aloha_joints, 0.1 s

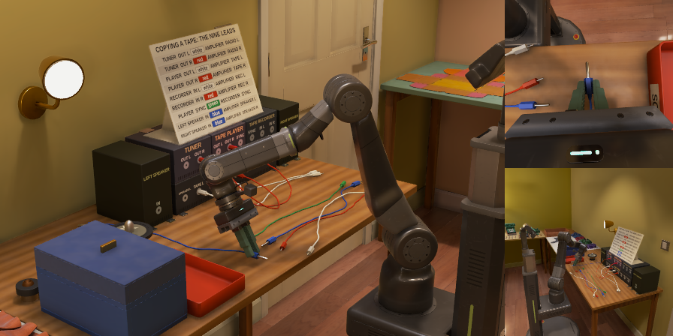R joints -47 31 78 20 93 -139, 335 316 836, -50 -2 -87, -5 100 0, 13. Torso joints 242. Base. Camera -775 1728 1738, 58 -74 -35, -79 -62 -1
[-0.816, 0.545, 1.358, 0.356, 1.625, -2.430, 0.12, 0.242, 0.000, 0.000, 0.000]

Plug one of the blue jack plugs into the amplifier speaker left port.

[-0.804, 0.457, 1.342, 0.404, 1.677, -2.276, 0.00, 0.242, 0.000, 0.000, 0.000]
